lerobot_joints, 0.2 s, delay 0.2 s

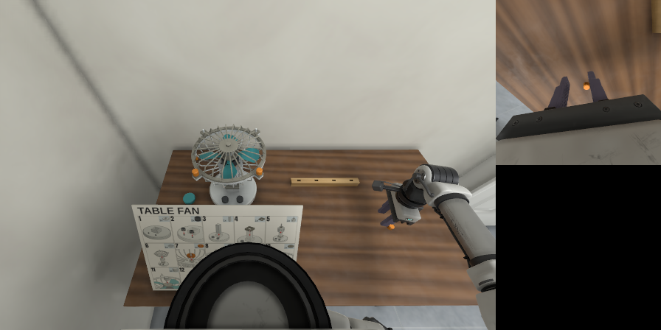R joints 106 85 -99 95 -95 82 -87, 515 -454 83, 0 1 -100, 97 -24 -1, 36. Torso joints 676. Base. Head 0 52. Camera 245 0 702, 62 0 -78, 0 -100 0
{"j1.pos": 106.2, "j2.pos": 85.2, "j3.pos": -98.6, "j4.pos": 94.5, "j5.pos": -95.2, "j6.pos": 82.2, "j7.pos": -87.4, "grip.pos": 32, "t1.pos": 676.5, "forward.pos": 0.0, "left.pos": 0.0, "turn_left.pos": 0.0, "pan.pos": 0.0, "tilt.pos": 51.6}

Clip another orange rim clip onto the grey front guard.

{"j1.pos": 102.7, "j2.pos": 82.7, "j3.pos": -100.1, "j4.pos": 80.4, "j5.pos": -95.8, "j6.pos": 79.2, "j7.pos": -95.9, "grip.pos": 32, "t1.pos": 676.5, "forward.pos": 0.2, "left.pos": -0.1, "turn_left.pos": 0.0, "pan.pos": -0.2, "tilt.pos": 51.4}
